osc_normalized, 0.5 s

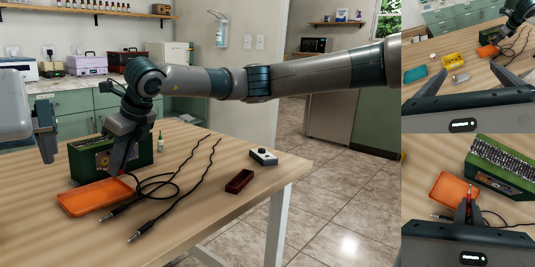R 710 92 67, 39 3 -92, 10 -99 1, 12. L 525 437 254, 72 -40 -56, -47 -88 3, 128. Camera 160 551 391, 52 -80 -31, -83 -55 2

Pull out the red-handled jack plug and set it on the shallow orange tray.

[0.008, 0.054, -0.152, 0.008, 0.031, 0.072, 0.99, 0.000, 0.000, 0.000, 0.000, 0.000, 0.000, -1.00]
